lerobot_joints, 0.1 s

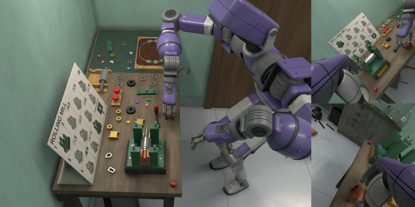R joints 114 52 -94 124 72 -48 12, 438 -58 56, 0 0 -100, 44 90 0, 44, tips 15 17 124, 21 76 126, 4 76 125, -13 77 121. L joints 132 84 -71 113 107 -78 -7, 448 310 272, 0 0 -100, -77 64 0, 96, tips 15 12 123, 21 -106 124, 4 -106 125, -13 -107 122. Torso joints 318. Base. Camera 814 759 1095, -23 -63 -74, -94 35 -1
{"right_j1.pos": 114.3, "right_j2.pos": 52.5, "right_j3.pos": -93.9, "right_j4.pos": 124.5, "right_j5.pos": 71.7, "right_j6.pos": -47.6, "right_j7.pos": 12.3, "right_grip.pos": 46, "right_thumb_x.pos": 14.8, "right_thumb_y.pos": 17.0, "right_thumb_z.pos": 124.3, "right_index_x.pos": 20.7, "right_index_y.pos": 75.8, "right_index_z.pos": 125.6, "right_middle_x.pos": 4.0, "right_middle_y.pos": 76.5, "right_middle_z.pos": 125.0, "right_ring_x.pos": -12.6, "right_ring_y.pos": 76.9, "right_ring_z.pos": 121.3, "left_j1.pos": 132.5, "left_j2.pos": 84.1, "left_j3.pos": -71.5, "left_j4.pos": 113.0, "left_j5.pos": 107.3, "left_j6.pos": -78.0, "left_j7.pos": -7.4, "left_grip.pos": 100, "left_thumb_x.pos": 15.0, "left_thumb_y.pos": 12.0, "left_thumb_z.pos": 123.1, "left_index_x.pos": 21.1, "left_index_y.pos": -105.7, "left_index_z.pos": 124.2, "left_middle_x.pos": 4.0, "left_middle_y.pos": -106.2, "left_middle_z.pos": 125.3, "left_ring_x.pos": -12.5, "left_ring_y.pos": -106.9, "left_ring_z.pos": 121.5, "t1.pos": 318.1, "forward.pos": 0.0, "left.pos": 0.0, "turn_left.pos": 0.0}

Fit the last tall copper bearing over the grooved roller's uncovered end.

{"right_j1.pos": 113.5, "right_j2.pos": 52.4, "right_j3.pos": -94.2, "right_j4.pos": 124.2, "right_j5.pos": 70.8, "right_j6.pos": -47.1, "right_j7.pos": 12.2, "right_grip.pos": 46, "right_thumb_x.pos": 14.9, "right_thumb_y.pos": 16.6, "right_thumb_z.pos": 124.3, "right_index_x.pos": 20.7, "right_index_y.pos": 76.4, "right_index_z.pos": 125.5, "right_middle_x.pos": 4.0, "right_middle_y.pos": 76.6, "right_middle_z.pos": 124.9, "right_ring_x.pos": -12.6, "right_ring_y.pos": 77.0, "right_ring_z.pos": 121.2, "left_j1.pos": 132.5, "left_j2.pos": 84.1, "left_j3.pos": -71.5, "left_j4.pos": 113.0, "left_j5.pos": 107.3, "left_j6.pos": -78.0, "left_j7.pos": -7.4, "left_grip.pos": 100, "left_thumb_x.pos": 15.0, "left_thumb_y.pos": 12.0, "left_thumb_z.pos": 123.1, "left_index_x.pos": 21.1, "left_index_y.pos": -105.7, "left_index_z.pos": 124.2, "left_middle_x.pos": 4.0, "left_middle_y.pos": -106.2, "left_middle_z.pos": 125.3, "left_ring_x.pos": -12.5, "left_ring_y.pos": -106.9, "left_ring_z.pos": 121.5, "t1.pos": 318.1, "forward.pos": 0.0, "left.pos": 0.0, "turn_left.pos": 0.0}
